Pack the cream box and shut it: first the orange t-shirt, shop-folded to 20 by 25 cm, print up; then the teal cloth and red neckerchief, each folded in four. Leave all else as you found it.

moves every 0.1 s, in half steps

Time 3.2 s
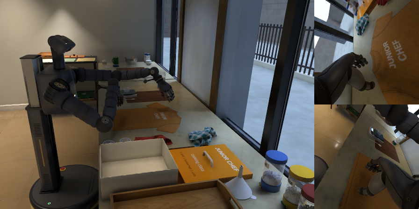C520 R429648646500600499499501600065t515507624i521587625m504587625r488588622l472589609e430637551 L521643679527594520446498584060t515488625i521414625m504413625r488412621l473414610e422609711

R485522575503476500500t500511500i500495500m501498500r500498500l500499500 L516542520504516496500t500491500i500506500m500505500r500502500l499498499
R489532566503480500500t500503500i500499500 L517550517503516497500t499505500i500499500m500501500l499499500
R492544558500482500500t500498500 L515558516503514497500l499497499
R495546544500486500500 L514556514503510497500i500498500
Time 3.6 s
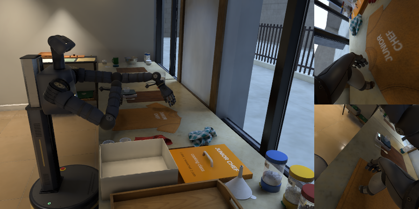C520 R427654658500600499485501599059t515512625i521585625m504586625r488587622l472588609e431640564 L524653682531593519455497589059t515490625i521415626m504415625r488413621l473414610e423612706

R496538531501490499500 L512546510501508499500l500498499
R495524518 L507528504l500499499
L503510500l499497499
Ll500498499
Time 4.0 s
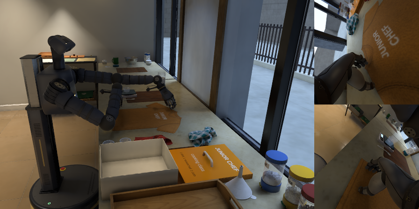C520 R426660663500600500481500598062t515508625i521585625m504586625r488586622l472588609e430642567 L525660683532593519458496591062t514492625i521415625m504415625r488413621l474416611e424613701

Ll500498499
hold
R501500501e510482493 Ll499498499
R501500501500498500500e523454481 Ll499498499
Re532432475
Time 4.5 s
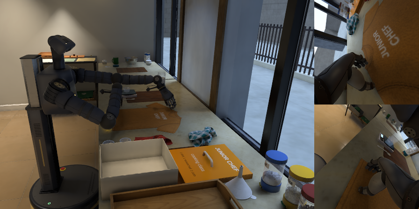C520 R426660663500600500480500598062t515508625i521585625m504586625r488586622l472588609e432638565 L526660683533593519458496591062t514492625i521415625m504415625r488413621l474418611e424612701

Re532426475 Ll499495499
Re527426479
Re523424484
Re519422488 Ll499496499
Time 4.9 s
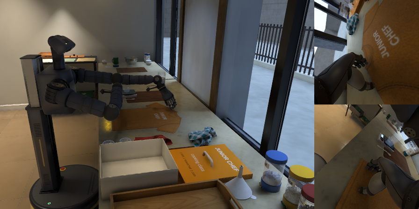C520 R426660663501600500480500598062t515508625i521585625m504586625r488586622l472588609e438622561 L526660683532593519458496591062t514492625i521415625m504415625r488413621l473414610e424612701

Re516422493 Ll499496499
Re511432495 Ll499496499
hold
hold
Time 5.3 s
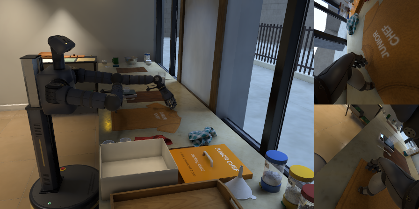C520 R426660663500600500480500598062t515508625i521585625m504586625r488586622l472588609e441609561 L525660683532593519458496591062t514492625i521415625m504415625r488413621l472410609e424612701

hold
hold
R500510500 L499510501
R500520500 L499520501
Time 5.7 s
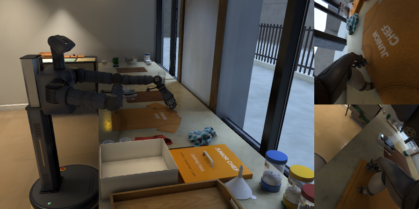C520 R426661663500600500480500598062t515508625i521585625m504586625r488586622l472588609e441609561 L525661684533593519458496591062t514492625i521415625m504415625r488413621l472410609e424613701

R499522499 L500522500
R499516499 L501516499
hold
R500502500
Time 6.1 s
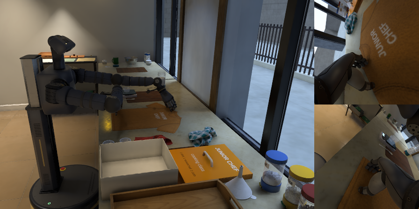C520 R426664663500600500480500598062t515508625i521585625m504586625r488586622l472588609e440611560 L525664683533593519458497591062t514492625i521415625m504415625r488413621l472410609e424614700

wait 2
L500502500
R500502500 L500506500
R500504500 L499508499
R500504500 L500508500
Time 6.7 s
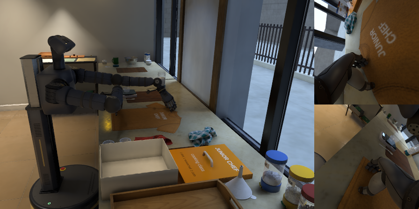C520 R426665663500600500480500598062t515508625i521585625m504586625r488586622l472588609e440612561 L525665683533593519458497591062t514492625i521415625m504415625r488413621l472410609e424614699

L499508501
R500504500 L499510501
hold
R500504500 L499510501
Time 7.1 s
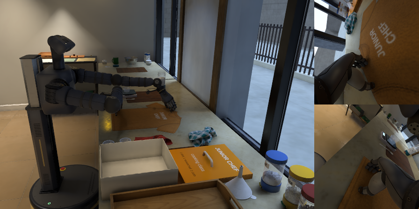C520 R426665663500600500480500598062t515508625i521585625m504586625r488586622l472588609e440612561 L525665683533593518458497591062t514492625i520415625m504415625r488413621l472410609e424615699

R500504500 L499512501
Li501499500
hold
Li502499500
hold
Rm499500500
hold
R501504501
L499512501i502499501
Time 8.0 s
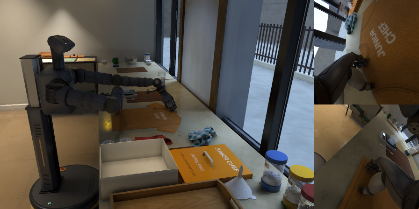C520 R426666663500600500480500598062t515508625i521585625m504585625r488586622l472588609e440613561 L525665683534593518458498591062t514492625i521415625m504415625r488413621l472410609e424615700

R503504500
R503506500i500501500m500501500 L499514501
hold
Li502498500
hold
Rt501501500
Rt500501500i500499500m500500501r500493500l500494500 Lt501497500i501503500m500503500r500504500l501504500
R503506500t501517499i500491500m500496500
Rt502533494i500483498m500491499l500495500 Li500503500m500503500l500504500
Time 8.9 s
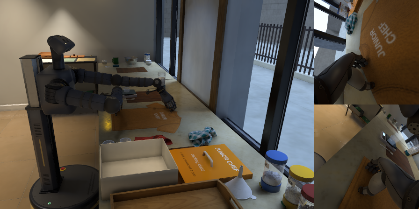C520 R426666663500600500480500598059t515510624i521584625m504585625r488581622l473583609e440613561 L526665683534592518458498591059t515490625i520416625m504417625r488416621l473413609e424615700

Rt504543488i500476496m501487498r500497500l500497500 L500514503t500501500i501501500m500501500r500504500l500505500
Rt503531490i500480496m500486498r500493500l500492500 Lt500493499i501505500m500503499r500506500l500507500
Rt501510497i500489498m500489499r500489500l500489500 L498516504t501482498i501511500m500505499
R501504499t498492505i500498501m500493501r500487500l500488500 Lt502472495i500516499m500508499l500504500
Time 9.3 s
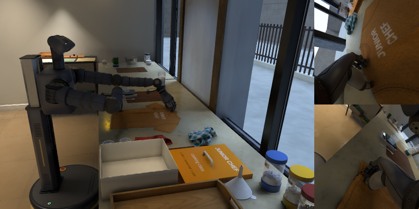C520 R426666663500600500480500598003t518548616i521562622m504569623r488574622l472575609e440613561 L526666683534593517458498591050t515484624i520418625m504420625r488422622l473420609e424615699

R500504500t498488506i500500501r500490500l500490500 Lt500504500i501500500m500498500r500496500l500496500
R501506501t498489505i500501502r500493500l500493500 Lm500496501
R503502500t499493503m500499501r500495500l500495500 L503502500500500500500i502490501l500495500
Li502491501
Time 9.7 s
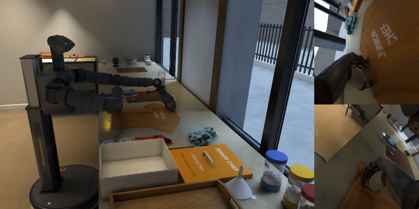C520 R426666663501600500480500598011t516537621i521560623m504565623r488564622l472565609e440613561 L525666683534593518458498591047t515483624i520423624m504419625r488419622l473417609e424615699

Rt500499501i500501501m500499501r500497500l500497500 Li502493501
Rt500501500i500500501m500498500
Ri500499500r500498500l500498500
Rm500498500r500498500
Rt500499501i500500501l500498500 Li500499500
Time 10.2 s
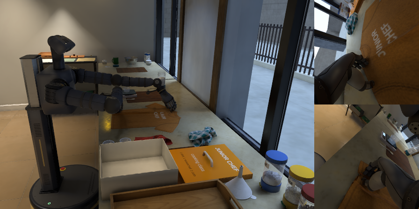C520 R426666663500600500480500598010t516536622i521560624m504562624r488559622l472561609e440613561 L526665683534592517458499591055t515488624i522416626m504419625r488418622l473416609e424615699

Rt500497501i500502501m500500501
Rr500499500 Li500500499
Rm500500501r500498500l501499500 Li500501500
Rt500498501
R500504500t500498501
Rt500502500i500499500m500499500 Li500501500
R501506499t501515495i500492498m500495499l500499500 L499508501
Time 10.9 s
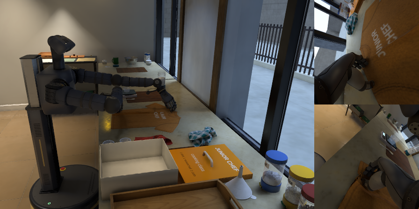C520 R426666663500600500480500598012t516534623i521560625m504562625r488557622l473559609e440613561 L526665682534592517458499591055t515488624i521417625m504419625r488418622l473416609e424615699

Rt503529488i500485495m500491497 Li500501500
Rt504534482i499482492m500490496r500499500 L500510503i500501500
R500506500i499483492m500492496r500498500l500498500
Rt504528484i499482492m501492497r500497500l500498500 L500512503i501502500
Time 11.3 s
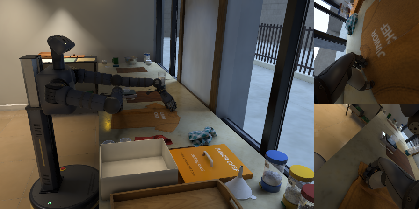C520 R426666663500600500480500598000t515545621i521556624m504557623r488556622l473558609e440613560 L526666682534592517458499591055t515488624i520418625m504419625r488418622l473416609e424615699

Ri500481492m501491497l500497500
Rt504521487r500498500
R503506500t503520488i495487494m500490496r500498500l500497500
Rt503510495i495493498m500493498r500497500l500497500 L498514504
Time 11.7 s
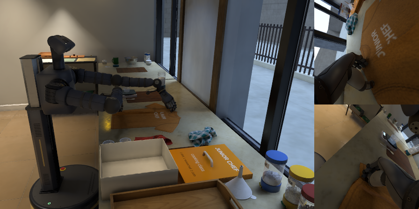C520 R426667663500600500480500598000t516564611i524544619m504550621r488552621l472555609e440613561 L526666682535592516458500591054t515488624i520418625m504419625r488418622l473416609e424615699

R501504501
Rt503507496i496493497m501495499r499498500l500498500 Li502501501
R503506500t505508495i499488494m501494498r500498500l500498500
Li502502501
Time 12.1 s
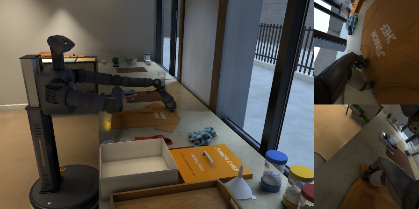C520 R426667663501600500480500598000t512564612i519545621m503550622r487550621l472552609e440613561 L526666682535592516458500591054t515488624i520418625m504419625r488418622l473416609e424615699

R503506500r500499500
hold
Lt500495500i501506500m500505500r500505500l500505500
Li501505500
L500516506t500495500m500505500l500505500
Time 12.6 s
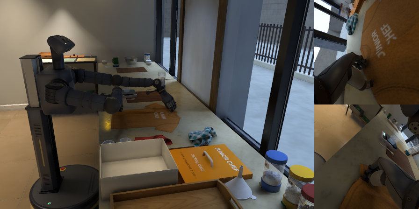C520 R426667663501600500480500598000t513564612i520544621m503550622r487549621l472551609e440613561 L526665682535592516458500591049t515485624i521419626m504422625r488422622l473419609e424616699

L500516506t500496500i501505500m500505500r500505500l500505500
Lt500496500m500505500r500505500l500505500
Lm500505500r500505500l500505500
L500514506t500496500i501505500m500505500r500505500l500505500
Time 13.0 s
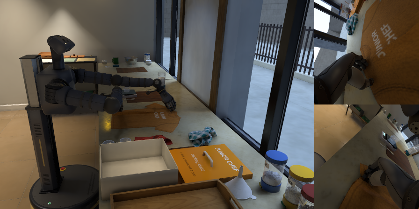C520 R426667663501600500480500598000t513564612i520544621m503550622r487549621l472551609e440613561 L526666682535592516458500591041t515480624i520420626m504429625r488428622l473426609e424615699

Lm500505500r500505500l500505500
Lt499496500i501505500m500505500r500505500l500505500
Lt499496500i501505500m500505500r500505500l500505500
L498516507t500496500m500505500r500505500l500505500
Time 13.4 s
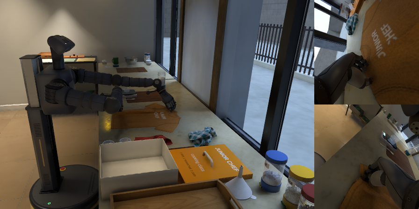C520 R426667663501600500480500598000t513564612i520544621m503550622r487549621l472551609e440613561 L526665682535592516458500591032t515476624i520422626m504435625r488434622l472432609e424615699

Lt500496500i501505500m500505500r500505500l500505500
Lt500496500i501505500m500505500r500505500l500505500
Lt500496500m500505500r500505500l500505500
Lt500496500i501505500m500505500r500505500l500505500
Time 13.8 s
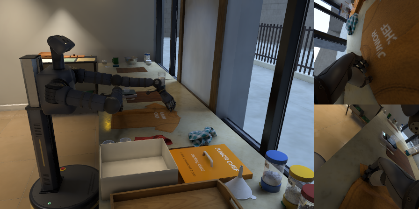C520 R426667663501600500480500598000t513564612i520544621m503550622r487549621l472551609e440613561 L526665682535592516458500591025t515472624i520424626m504440626r488439622l472437609e424615699

Lt500496500i501506500m500505500r500505500l500505500
Lt500496500m500506500r500505500l500505500
Lt500496500i501506500m500506500r500505500l500505500
L500514506t500496500i501506500m500506500r500505500l500505500
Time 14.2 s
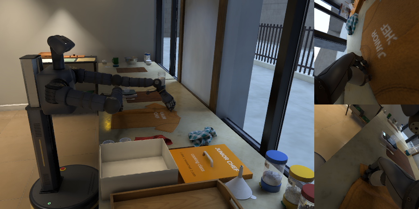C520 R426667663501600500480500598000t513564612i520544621m503550622r487549621l472551609e440613561 L526665682535592516458500591016t515467624i520427626m504447626r488445622l472443609e424615699

Lt500496500i501506500m500506500r500505500l500506500
Lt500495500i501506500m500505500r500505500l500506500
L497516506t500495500i500506500r500505500
Lt500495500i500506500
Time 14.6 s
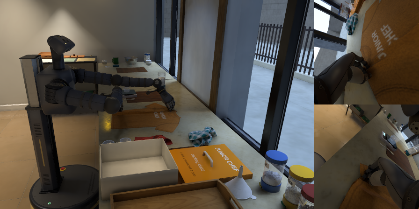C520 R426667663501600500480500598000t513564612i520544621m503550622r487549621l472551609e440613561 L526665682535592516458500591005t515462624i520432626m504453626r488451622l472450609e424615699

Lt500495500i501506500l501501500
Lt500494500i501507499
L498514507t500494499i501507499m500501499
Lt499494499i501506499
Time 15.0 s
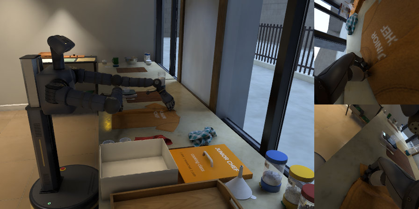C520 R426667663501600500480500598000t513564612i520544621m503550622r487549621l472551609e440613561 L526666682535592517458499591000t516457625i521439625m504452626r488453622l473451609e424615699

Li500504500
L500512506i500503500
Lt501490496i500503499m501504498r500498500l500498500
L500514506t503474488i500511496m501508496r500499500l500499500
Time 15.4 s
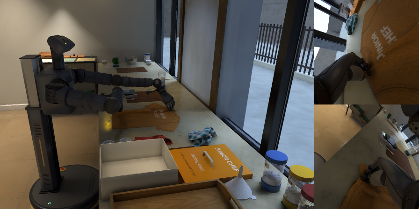C520 R426667663501600500480500598000t513564612i520544621m503550622r487549621l472551609e440613561 L526666682534592517458499591000t515455625i521440625m504453626r488452622l473450609e424615699

Lt505462478i499519492m501512493
Lt505461476i499520491m501512493
hold
hold
Lm501509494
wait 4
R503502500 L501508504
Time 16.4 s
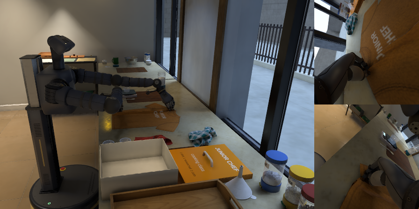C520 R426667663501600500480500598000t513564612i520544621m503550622r487549621l472551609e440613561 L526666682534592517458499591000t515454624i519440625m504456624r488452622l473450609e424615699

R503496500 L501504504
R503490500 L503498503
R500484500t506509495 L500488503
R500476500 L500476500
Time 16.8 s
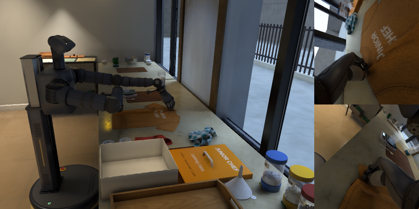C520 R426665663500600500480500598000t513564612i520544621m503550623r487549621l472551609e440612561 L526665683534593517458498591000t515453624i519439625m504456624r488452622l473450609e424615700

R500470500l500499500 L499470501
R500478500m502493496r500499500 L499478499
Ri499488494
hold
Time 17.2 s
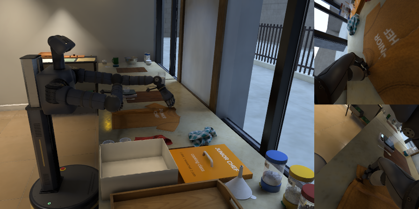C520 R426660663500600500480500598000t514565612i521545621m504551623r487548621l472550609e440610561 L526661683534593517458498591000t515453624i519439625m504456624r488452622l473450609e424614701

R500500500 L500500500
Rt504506497i499489494m500493497r500503500l500503500
Rt503502500i500492495m500496498r500504500l500504500
Rt501486507i502505499m500506500r500511501l499509501
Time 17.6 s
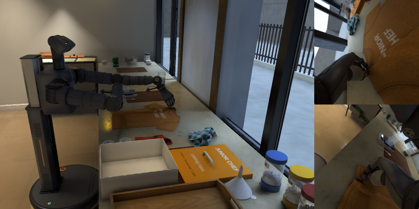C520 R426660663500600500480500598000t515564613i523543620m503550623r487551621l472553609e440610561 L526661683534593517458498591000t515453624i519439625m504456624r488452622l473450609e424614701

Rt499468512i502520502m500517502r500515501l499515501
Rt498460513i501528504m499520502r500516500l500515500
Rm499514502
Rt500473505i501515502m500510501r500509499l501508499
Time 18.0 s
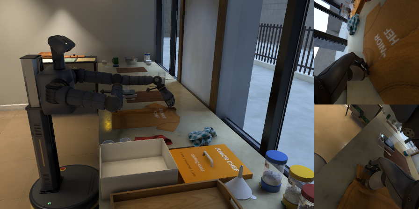C520 R426660663500600500480500598021t513531625i524567624m503568625r487567622l472568610e440610561 L526661683534593517458498591000t515453624i519439625m504456624r488452622l473450609e424614701

Rt500490500i498505501m501504500r500505500l501506500
Rm501503500
Rt501499499l500502500
hold
Ri499499500
hold
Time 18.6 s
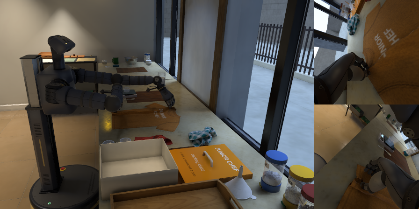C520 R426660663500600500480500598035t514522625i522572625m504572625r487572622l472574609e440610561 L526661683534593517458498591000t515453624i519439625m504456624r488452622l473450609e424614701

Rt501500500i499499501
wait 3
R500502497 L500502500t505465479i501520492m501508495
R502504496 L500504500501502501500t504471485i501516495m501506497
R503506492 L499506499504504502500t503476488i500514496m501505497
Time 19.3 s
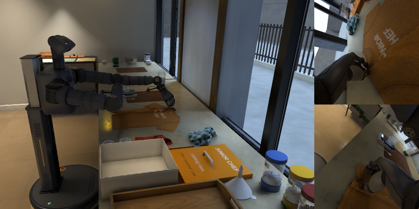C520 R426661662500600500480500598035t515522625i521571626m504572625r487572622l472574609e440610560 L526661683533593518459498591000t516452623i522439625m505457624r488452622l473450609e424613700

R504508490 L497506497504504502500t502481491i498512496m500503498
R504510490 L499508499504504502500t501483492i498511496m499503498
R504510490 L499510501504504502500t501485493i499510496
R503508489 L499508499504504502500t501486494i499510497m500502499
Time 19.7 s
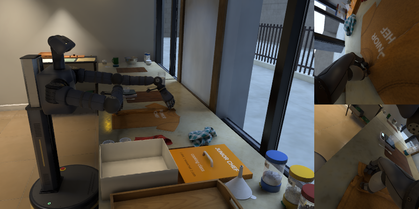C520 R427663660500600500480500598035t515522625i521571626m504572625r487572622l472574609e440611558 L525663683533592519461494592000t516452623i521438625m504456624r488452622l473450609e425612697

R503508489 L499508499506504503500t501487494i499510497
R503508492 L500506500t501488495i499509497
R502506493 L499504499e508480468
L499504499501500501500t501488495
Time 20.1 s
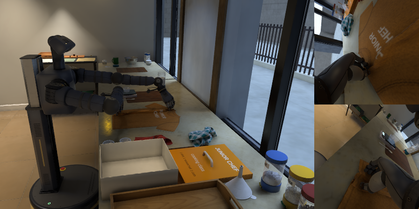C520 R428664658500600500480500598035t515522625i521571626m504572625r487572622l472574609e439612556 L525664683532592521463492593000t516452623i522438625m504456624r488452622l473450609e426608691

L500500500t501489495
Lm500501499
hold
Li499508498
R500500500 L500502500
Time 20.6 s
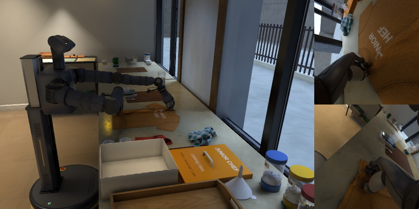C520 R428664658500600500480500598035t515522625i521571626m504572625r487572622l472574609e439612556 L525665683532592522463491593000t516452623i522439625m504456624r488452622l473450609e426608690

R500502500 L500504500
L500506500t501489496
R500502500 L500506500
L499508501
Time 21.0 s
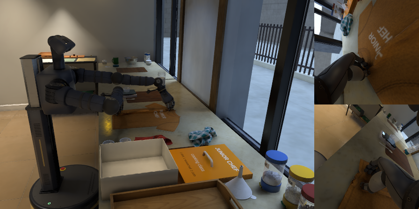C520 R428665658500600500480500598035t515522625i521571626m504572625r487572622l472574609e439612556 L525665683532592522463491593000t516452623i521438625m504456624r488452622l473450609e426608691

R500502500
hold
Rt500497499i500503499m500502500r500503500l500503500
R501502501t501488499i500511500m500511500r500512500l500510500 L500504500t500497498i500504498m500495501r499495500l499495501
Rt501476499i500519500m500519500r500516501l501516499 L500500500t500513500i500497499m499483502r499489500l498489501
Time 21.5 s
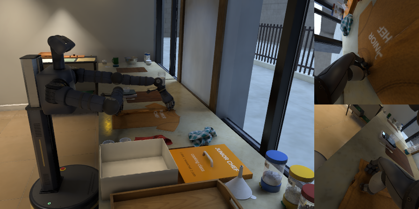C520 R428665658500600500480500598047t515516624i521578625m504578625r487578622l472580610e439613556 L525665683532592521463491593000t516452623i521438625m504454624r488450622l472448610e426609691

Rt501467498i500522501m500522501r500520501l500519497 L500498500t500523501i500491500m499473504r500479501l499479500
Rt501470497i500517500m500517500r500517499 L500496500t499526501i500490500m499479502r500480500l500483500
R499500499t500479496r500511499l500507497 Lt499519501i500490501m501486500l501490499
Rt500496499l500504498 Lt499509500i500494500m501492498l501493499
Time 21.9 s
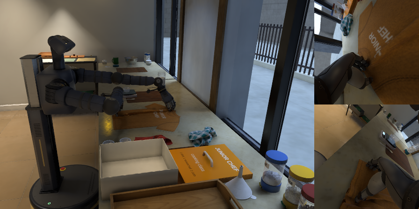C520 R428665658500600500480500598096t516482621i521598626m504598625r487598622l473596607e439613556 L525665683532592522463491593033t515477624i521427625m504431625r487429622l472430610e426608691

R500502500t499507503m501500500r501500500l500502499 Lt500503500i500499500m501495499r500498500
Rt499516504i500498500m500498500r500495500l500499500 Lm500498500
Rt500519505i500495501m500496500 Li500502500
Rt500519504i499493501m500495500
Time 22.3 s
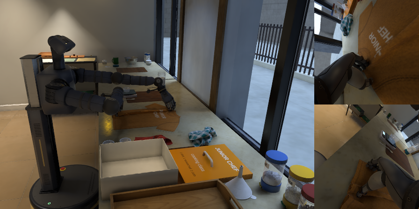C520 R428665658500600500480500598082t515498626i521595626m504596625r487594622l473592608e439613556 L525665683532592522463491593036t515479624i521427625m504428625r487428622l472425609e426608691

R500502500 L500502500
Rt500508500r500499500l499503499 L500504500
Rt500503500r500498500l499503499 L500506500
Rt500498499i500501500l499502499 L500504500
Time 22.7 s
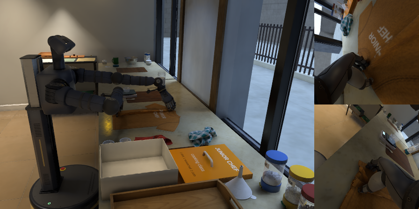C520 R428665658500600500480500598070t515507627i520591627m504593625r487593622l473592608e439613556 L525665682532592521463491593036t515479624i521428625m504428625r487428622l472425609e426608691

Rt500495499r500498500l499500500 Lm500501500
Rt500494499i501502499m500501500
Rt500494499i501502499
Rr500499500
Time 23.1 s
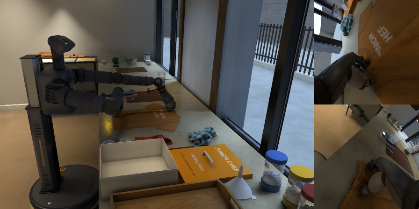C520 R428666658500600500480500598076t515502626i521593626m504593625r487591622l473590609e439613556 L525665682532592521463491593035t515479624i521428625m504429625r487428622l472425609e426608691

Rl500501500 Lm500499500
Rt500498499i500501500r500499500
Rt500498499
hold
R500498500r500499500 L500502503499500499500i500499501e498512513
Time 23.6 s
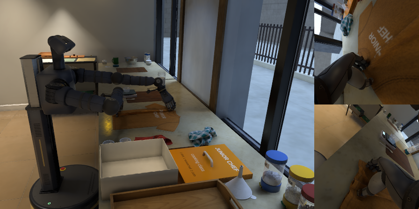C520 R428666658500600500480500598080t515499625i521594626m504594625r487590622l472591609e439613556 L525665682532592521463491593036t515479624i521428625m504428625r487428622l472425609e426608691

R500496500497500500500m500499500 L500500503494500497500m500500501e493526537
R500492500494500500500r500499500 L498498504489500497500e489530546
R500490500493500498500 L494498503485502495500
R500490500492500500500t500497500i500504500m500505500r500509500l500508497 L496494501482502492500
